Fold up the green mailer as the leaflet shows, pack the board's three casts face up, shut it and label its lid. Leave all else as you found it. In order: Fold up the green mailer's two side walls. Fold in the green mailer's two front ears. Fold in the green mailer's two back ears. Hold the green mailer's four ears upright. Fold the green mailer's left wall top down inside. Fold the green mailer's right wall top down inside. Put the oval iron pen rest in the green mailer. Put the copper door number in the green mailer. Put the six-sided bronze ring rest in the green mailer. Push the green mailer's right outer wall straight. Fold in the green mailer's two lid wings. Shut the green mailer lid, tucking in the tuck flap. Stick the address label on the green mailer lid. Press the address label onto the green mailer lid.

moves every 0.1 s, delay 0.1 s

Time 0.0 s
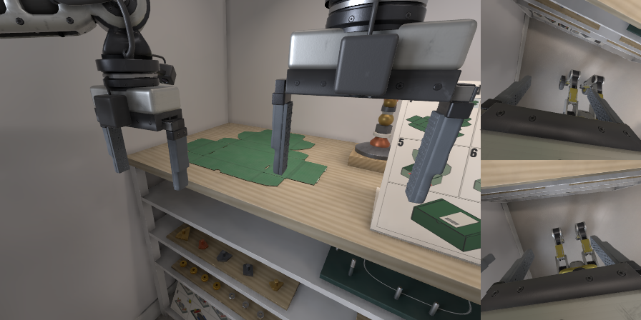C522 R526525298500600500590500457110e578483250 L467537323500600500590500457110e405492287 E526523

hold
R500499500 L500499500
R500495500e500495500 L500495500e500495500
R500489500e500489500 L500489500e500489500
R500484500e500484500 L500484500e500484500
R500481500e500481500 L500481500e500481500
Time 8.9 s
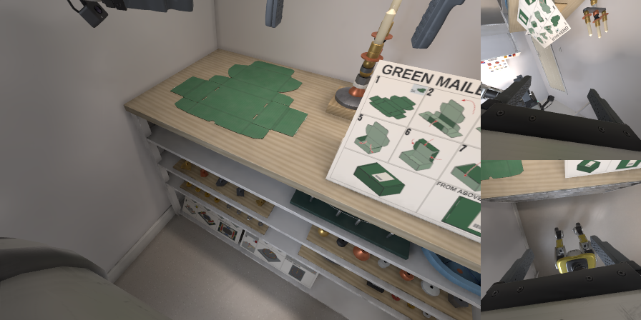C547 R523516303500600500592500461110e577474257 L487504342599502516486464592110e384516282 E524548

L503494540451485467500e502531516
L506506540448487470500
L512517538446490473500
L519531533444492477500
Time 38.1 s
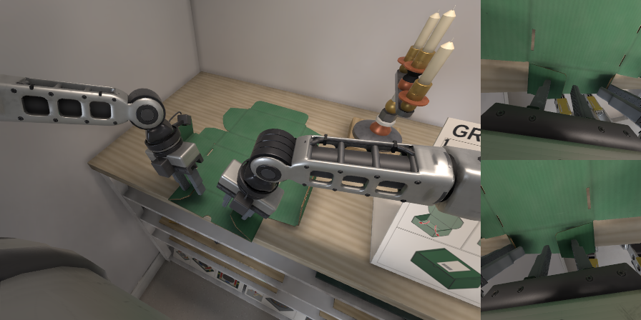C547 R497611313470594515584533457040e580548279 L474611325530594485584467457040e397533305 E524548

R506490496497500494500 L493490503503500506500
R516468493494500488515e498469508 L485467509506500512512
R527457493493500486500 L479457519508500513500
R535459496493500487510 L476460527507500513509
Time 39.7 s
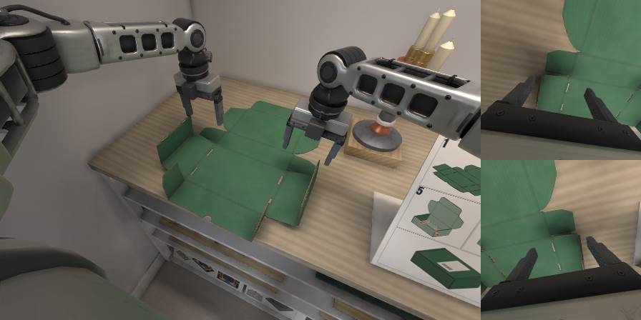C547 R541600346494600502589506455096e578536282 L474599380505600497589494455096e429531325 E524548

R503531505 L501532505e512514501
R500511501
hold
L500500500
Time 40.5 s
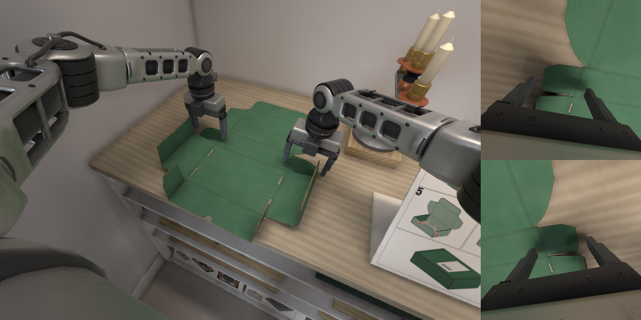C547 R543614349495600503589505455096e571544282 L476614383504600498589495455096e436538327 E524548

R496510502500501500500 L504510500
R493506504 L507506497
R490502506 L510502495
R490502505 L509501496
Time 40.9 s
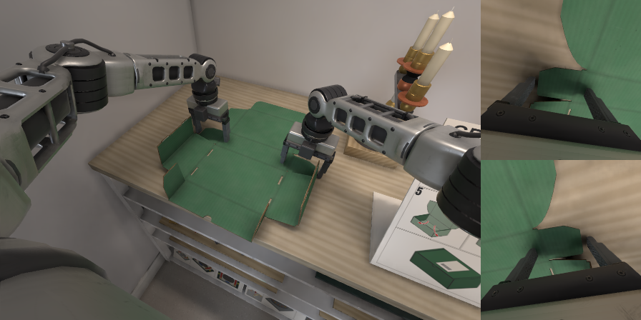C547 R542617351496600502589505454096e567546283 L478617383504600498589496455096e438540327 E524548

R494500503 L506500497
R494495502 L506495497
R494488503 L506488497499501498500
R492483503 L508483497
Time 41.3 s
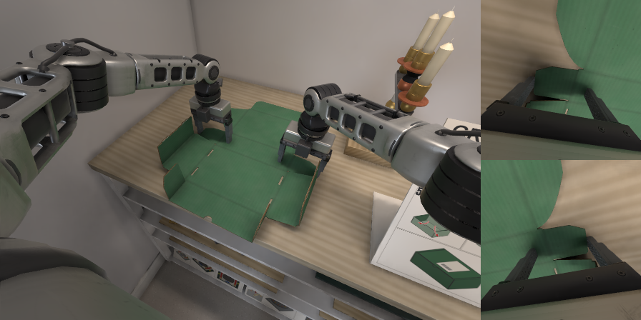C547 R541616351497600502589503454097e565545283 L479616382503600498589497455097e437538327 E524548

R490481504 L509482496
R488482504 L511483494
R488486505 L511487494
R494500501 L505501498
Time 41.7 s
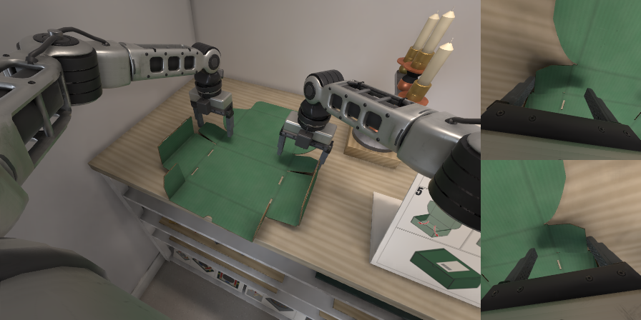C547 R539610352497600502589504454097e564542284 L480609382503600499589497455097e436536327 E524548

R502515497 L497516502
R507523495 L492523504
R507521495 L492521504
R501513499 L499513500
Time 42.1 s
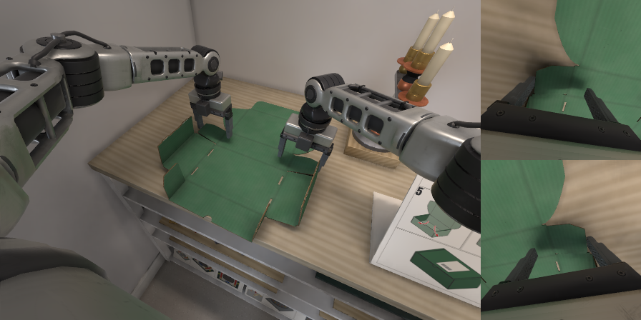C547 R541614351496600502589505454096e567545283 L479614383504600498589495454096e437539327 E524548

R494505503 L506505496
R491495504 L509495496
R491488504 L508488496e499490501
R488483505 L511483495
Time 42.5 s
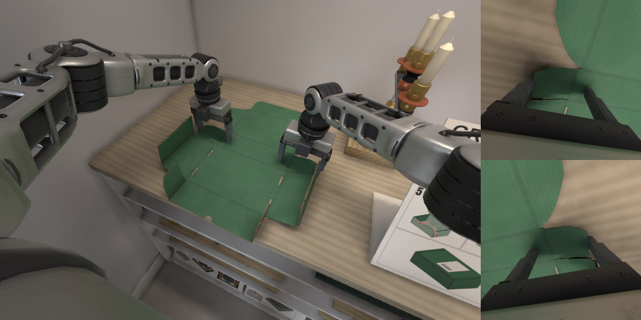C547 R540616351496600502589504454097e565546283 L479616382504600498589496455097e438540327 E524548

R486482506e491488504 L513483493
R484483507 L514485492
R485486507501499502493 L514487492499501499493
R493491503500500501500 L506491497
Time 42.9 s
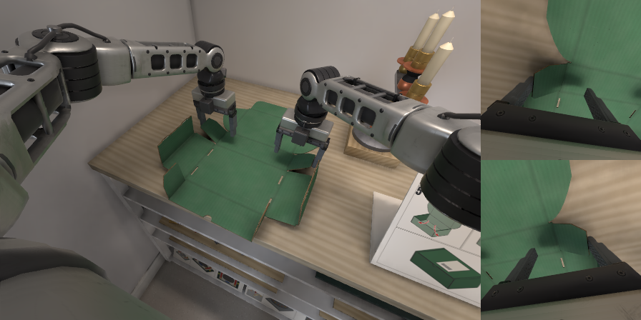C547 R536608353496600502589504454096e561541285 L483608380504600498589496454096e437535328 E524548

R500494500500500500470 L499494501500500500472
R503494499499500498500 L496493502501499502500
R501493500498500496500 L499493501502500504500
R500495500 L500495500
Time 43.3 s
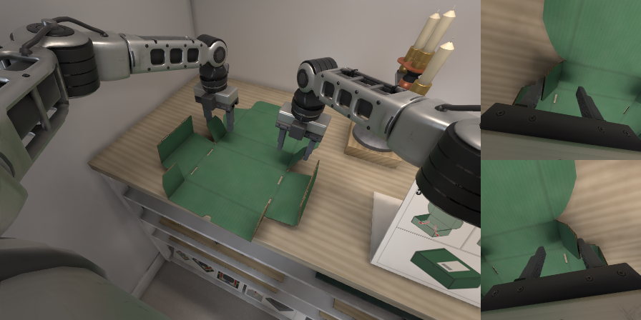C547 R535605354498600501589502454062e557539285 L484604380502600499589498455062e437532328 E524548

hold
hold
R500500500500500500460 L500500500500500500460
R500500500500500500460 L500500500500500500460
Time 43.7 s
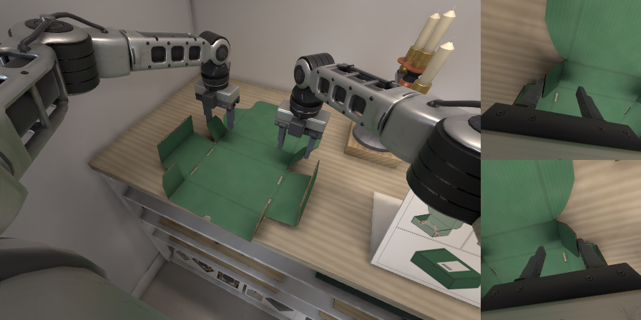C547 R535604354500600500589500454062e557538285 L484604380500600500589500454062e437532328 E524548

R500500500500500500460 L500500500500500500460
R500500500500500500478 L500500500500500500477
hold
hold
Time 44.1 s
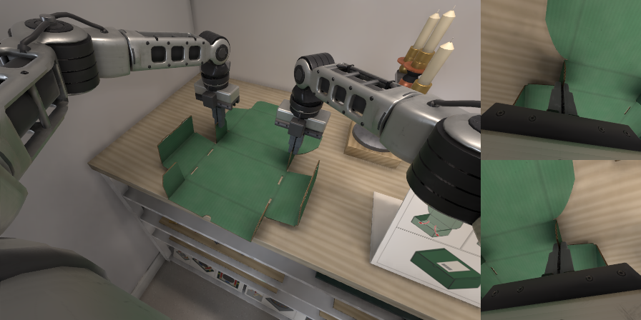C547 R535604354500600500589500454002e557538285 L484603380500600500589500454002e437532328 E524548

hold
hold
R489503506503500507529 L511503494496500493529
R477505512507500514540 L523506487493500487540
R471509515509500517540 L528508485491500484521
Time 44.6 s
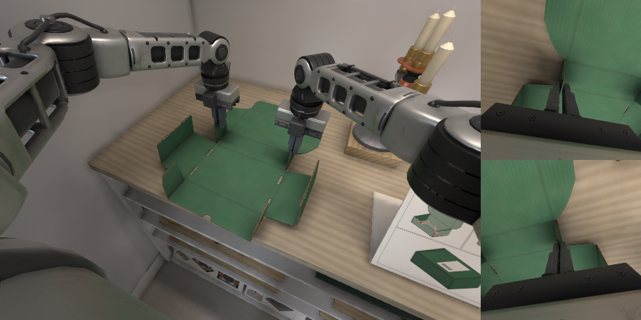C547 R532604355493600503589508455020e557540285 L487604378507600496589492455038e437534328 E524548

R473509515509500516505 L526509486491500484500
R479513511507500513500 L520513489493500486497
R485517508505500509500 L514517493495500490496
R492518505503501505500 L508517496
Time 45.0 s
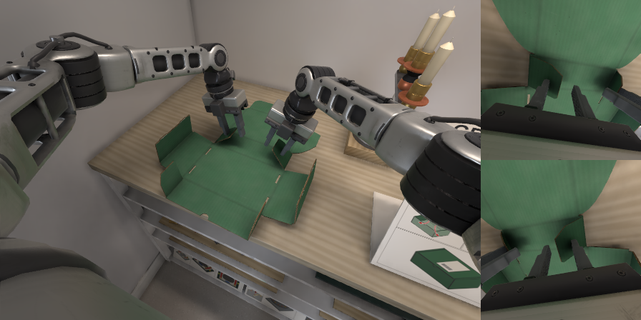C547 R523608360474596513585529457040e557544284 L496608373526596487585471457044e437539327 E524548

R498512502501501501512 L503512499500500499512e503503500
R507490497497500495500 L494490504503500505500e499487502
R515469491494498489513 L484472509507500513510
R517463486495489487500 L480476516513500519500
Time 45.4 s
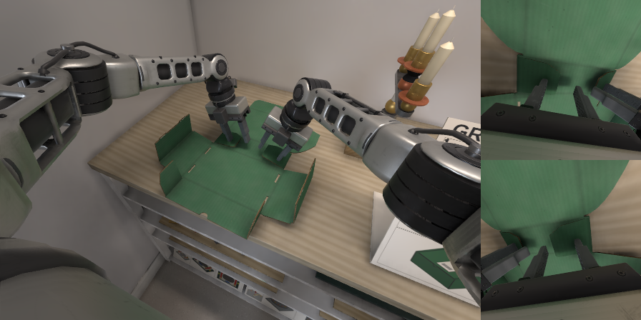C547 R522611360473595514585530456052e554545284 L498611373527595486585470457052e438540327 E524548

R516470480497479488509e527478501 L479494520517500522500
R514476478499472490500 L483507521516500521500
R512478477500468492509 L487512518513500517486
R510478477500466493500 L493513511508500509500
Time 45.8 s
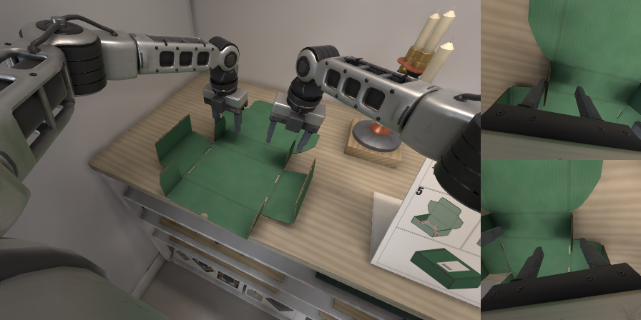C547 R529597353488599505597513480071e565536285 L489606380498600506589505454058e441533328 E524548

R509480478500468493500 L496512505503500503460
R505487486500480496500 L498508501501500501460
L500503500500500500486
R501500500499499500500
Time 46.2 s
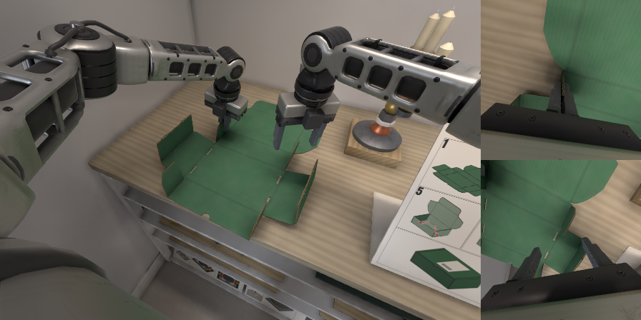C547 R532589345495600503597504522080e575531283 L487610384489598514588517455002e444534329 E524548

R500501500499499500506 L500503499501500499500
R497500496499492501500 L499500497509500494500
R494499492498484502500 L497496495518500489500
R492497489498480502505 L496494492525500486500e450490489
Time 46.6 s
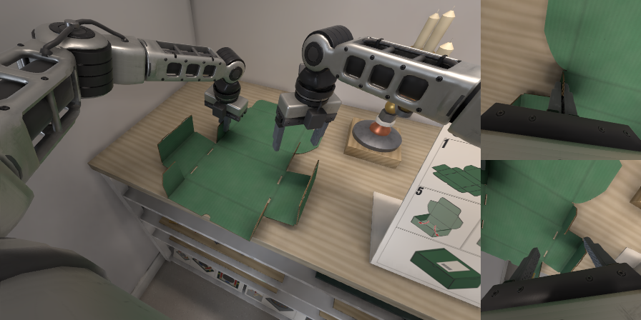C547 R532589344495600502596505527086e575531283 L487609383491598519588517456002e440533328 E524548

R492497487497477503500e503498499 L494494490527500485500
R493497487497476503505e503496499 L494494488528501484500
R492497487497477503500 L494496487527501484500
R492498487497477503506 L494497487527501484500
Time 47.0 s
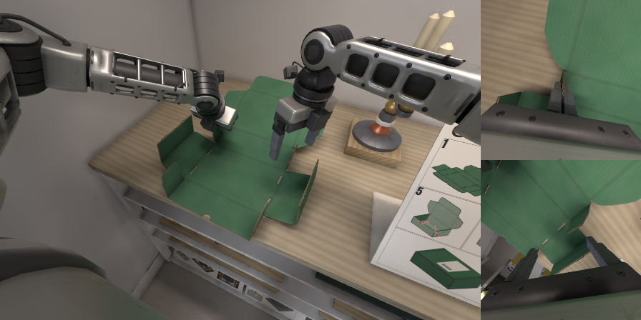C547 R529587338491599495579510560096e576530283 L484603379511579560592515463002e415532320 E524548

R493497487497476503500 L494499487525501485500
R493499486497476503500 L494500487524500486500
R494503490498480502500 L494501488521500487500e489519487
R497510496498485501500 L495501490518500489500
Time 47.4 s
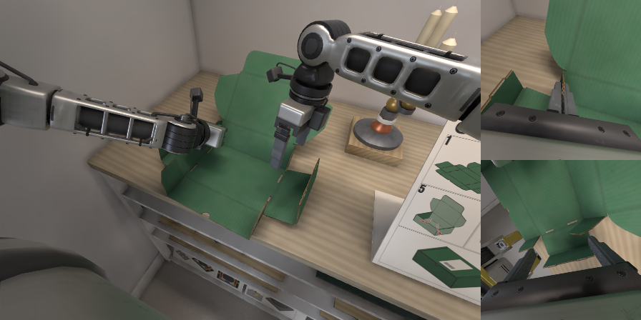C547 R526585333490599488557516581102e576530283 L482602375524551582594510467002e408539314 E524548

R501516502499492501500 L497501494510500494500
R503519505500498500503
R502516504500500500500 L500501499500500499500
R501512502
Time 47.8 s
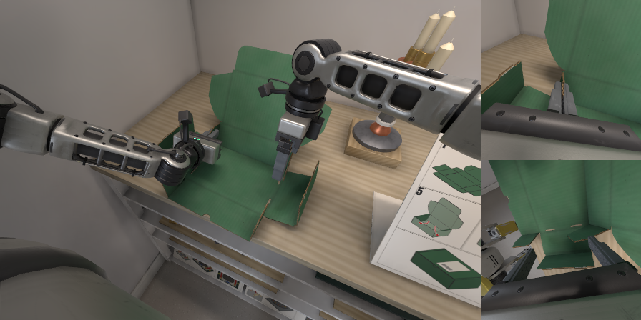C547 R526593332491598485545517588104e574534283 L481603372528534590594507468002e407545311 E524548

R500510500
R500510500
hold
hold
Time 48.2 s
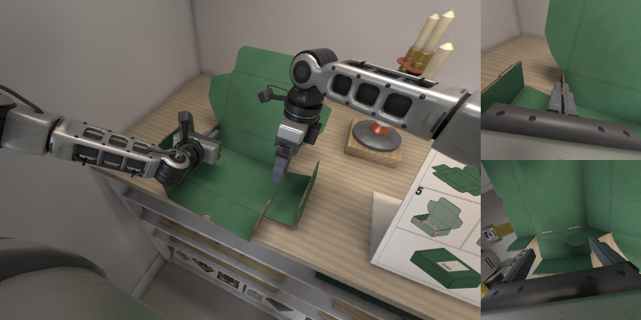C547 R526596334491599487545516588104e574536284 L481604372528534590594507468002e407545312 E524548

R501509499
hold
L500501501500500500532
hold
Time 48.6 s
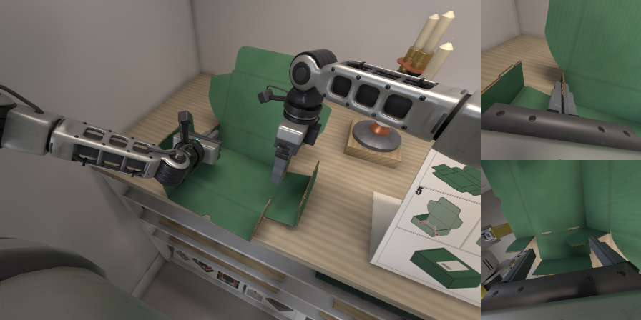C547 R526596334491599488545515588104e574536283 L481603372528534590594507468002e407545312 E524548

hold
hold
L500499501498500501520
R498509494496500502500 L499494497489500505500
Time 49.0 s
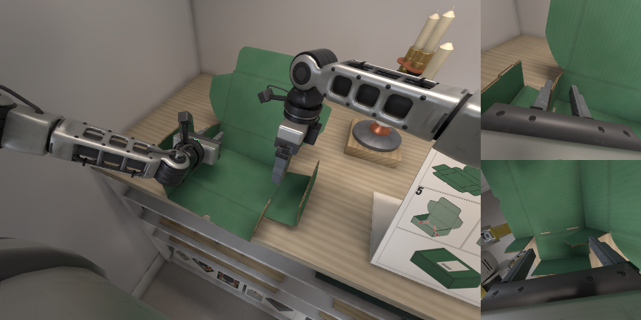C547 R526596334492599488545514588105e574536283 L481604372528535589594507468054e406545311 E524548

R497509491495501502500 L499488492480501510500
R496509488494501503500 L496485486475502512510
R496509489494500503500 L488485476472504511500
R497509490494500502500 L480485467471505509507
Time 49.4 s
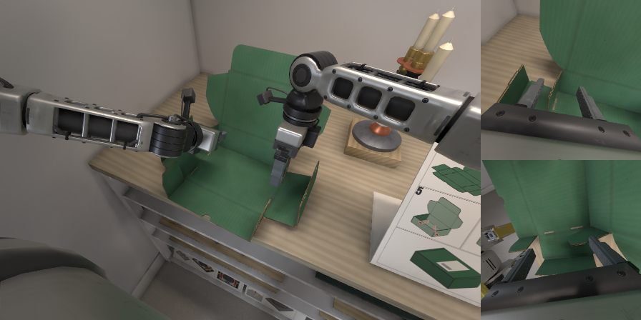C547 R525596331490598486545518588104e575537283 L478598365523567571592509462064e401534309 E524548

R497509491494500502500 L474486460471505508500
R497508491494500503500 L471489456471504508504
R498508493 L470498453477503507500
L471509454485502504495
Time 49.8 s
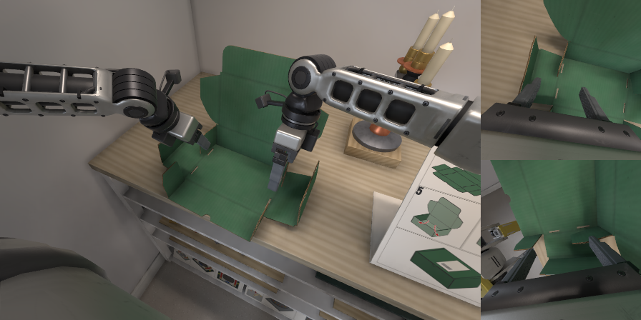C547 R523597328488598482544521587104e576538283 L467593347519590539589501454075e392529299 E524548

L475523461497501500500
L481532470507500496484
L489531480513499493500
L495525489515499492500
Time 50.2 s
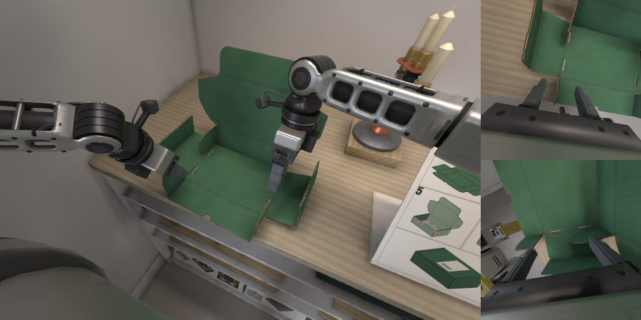C547 R523597328488598482544521587104e576538283 L459604333523586545589500454055e384530285 E524548

L498521494515500492481
L499517497515501492500
L499514499515500492500
L500510500512500493464
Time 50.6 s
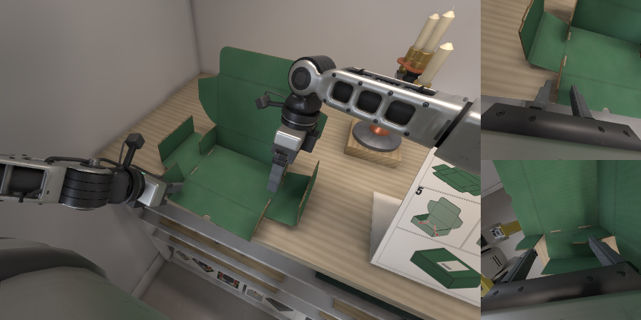C547 R523597328488598482544522587104e576538283 L459611331532571562589500454036e383531284 E524548

L501504500
L501501501
hold
L501500503496501502500
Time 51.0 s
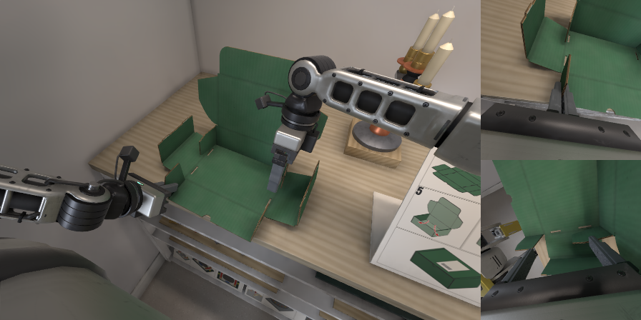C547 R523597328488598482544522587104e576538283 L459612331534567566589500454002e384532284 E524548

L502498504490501506500
L503496506485500508500
L503495506483500509500
L503495507482500510500
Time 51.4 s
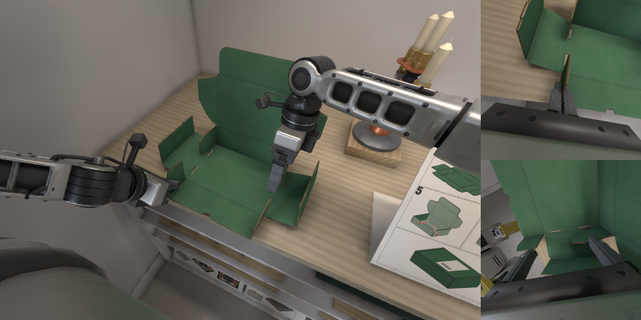C547 R523597328488598482544522587104e576538283 L459611332528579554589501454002e384531285 E524548

L504495507480500511500
L505495508477500511500
L505496509474500513500
L506496511470500516500
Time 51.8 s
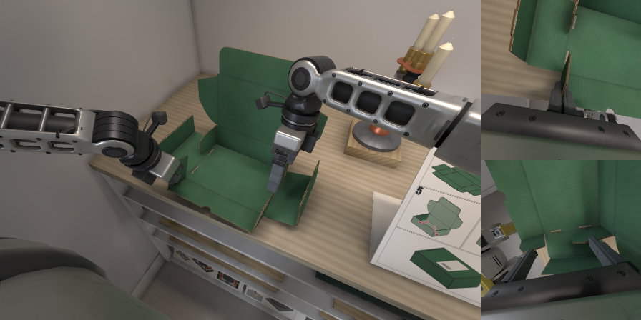C547 R523597328488598482545522587104e576538283 L460608334514595528589500454002e388531293 E524548

L507497512469500517500
L508499512470500516500e549498546
R500506500497500501500 L507501510474500514500e548499538
L507502509479500511500
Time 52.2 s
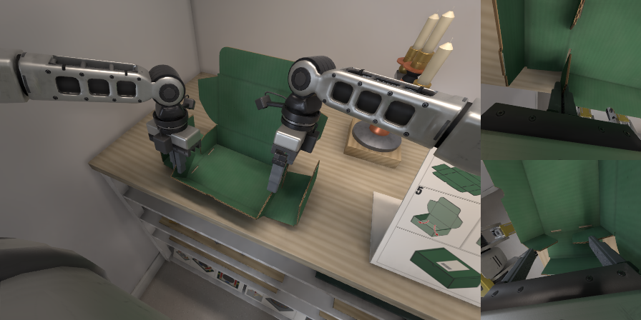C547 R523596328488598482545522587104e575538283 L463605339489597480588501453002e410530316 E524548

R500508499499500500500 L506503507482500509500
R500509499502500499500 L506504506484500508500e535505517
R500510499505500497500 L504504504490500505500e524502511
R500511499507500496500
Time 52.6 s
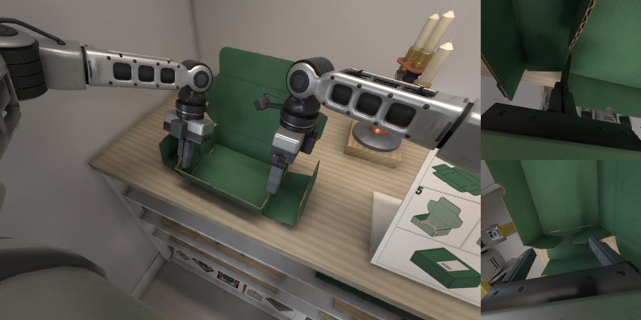C547 R523598328490598486546517587104e576538283 L464606342478589460588501453002e421532323 E524548

R500512498508500495500
R501511499508500496500 L502504500500500499528
R501509500504500498500
Re500499500
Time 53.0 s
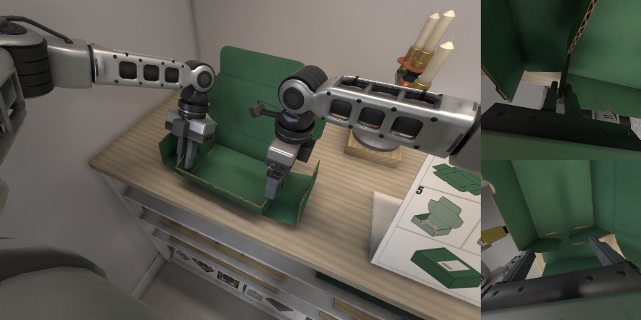C547 R523599328497600499546502589105e579536282 L464606341478588459588501453028e423531324 E524548

hold
R501508500500500499497 L501497502500499499522
R501509500 L504481508503499498500
R502510501500501499486 L506462515507500495534
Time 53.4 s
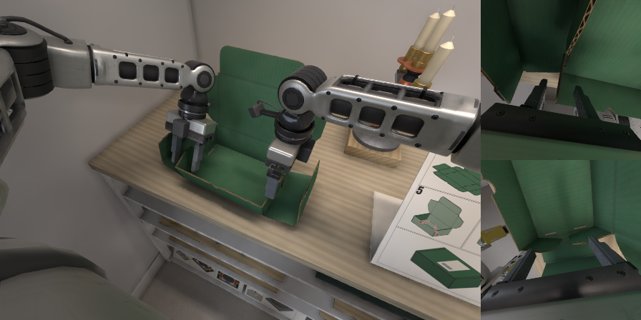C547 R523599328497600499546503589102e579535282 L465605342479589459589500454052e423531324 E524548

R502511501501501499500 L505458523515500488500
R502510502501500499487 L502466529521499481524
R503511501 L498484530520498479500
R502510501 L496502527515498481504e470501480
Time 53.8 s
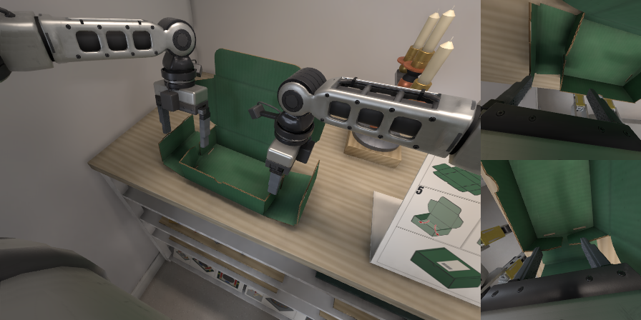C547 R523600328497600499546502589075e579536282 L466589352498598482589493454106e413525319 E524548

L496522523507499485500
R502510501 L496534519500500490500
L497527512498500495500
hold
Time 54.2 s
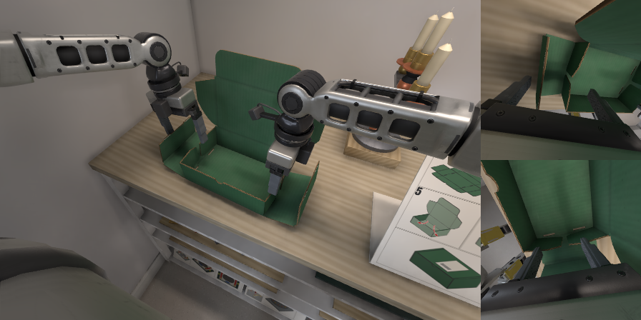C547 R523601328497600500546501589075e579536282 L464599361517598490587480454110e407529314 E524548

hold
hold
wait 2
L500502502
hold
